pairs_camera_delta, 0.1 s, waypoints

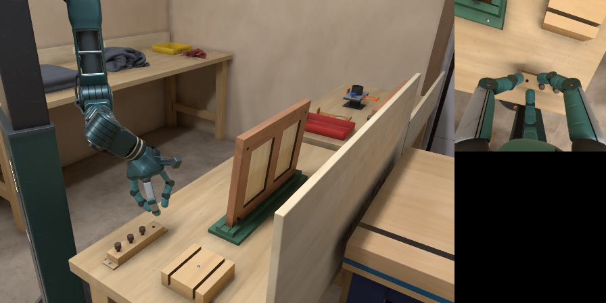R -181 140 958, 19 92 35, -75 36 -56, 28, tips 0 -22 152, 20 11 152, -19 11 153. Base. Camera 1422, 3 -90 -43

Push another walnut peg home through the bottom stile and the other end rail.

position x=-12 y=-1 z=-7 rotation rx=+6.0 ry=+2.7 rz=+6.0 grip=+1 index index_x=+0 index_y=+0 index_z=+0 middle middle_x=+0 middle_y=+0 middle_z=+0 | base forward=-1 left=+0 turn_left=+0.0
